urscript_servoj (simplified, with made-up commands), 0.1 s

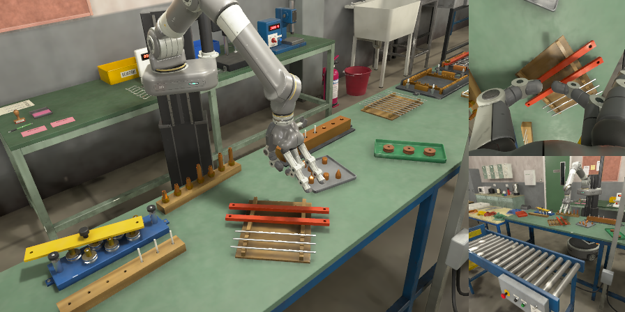R joints -28 53 9 81 -25 55 -8, 590 362 149, -1 0 -100, 82 57 -1, 15, tips 0 -20 157, 30 125 157, 0 18 160, -30 125 157. Torso joints 932. Base. Camera 1590 191 801, -87 2 -50, 7 99 -9
servoj([-0.4916, 0.9298, 0.1637, 1.4134, -0.4318, 0.9554, -0.1416])
rq_move(231)
set_thumb([0.000, -0.020, 0.157])
set_index([0.030, 0.125, 0.157])
set_middle([0.000, 0.018, 0.160])
set_ring([-0.030, 0.125, 0.157])
set_torso([0.932])
set_base([0.000, 0.000, 0.0000])

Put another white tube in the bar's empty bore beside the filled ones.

servoj([-0.4100, 0.9205, 0.1628, 1.4466, -0.4272, 0.9263, -0.2067])
set_thumb([0.000, -0.021, 0.157])
set_ring([-0.030, 0.124, 0.157])
set_base([0.000, 0.000, 0.0004])
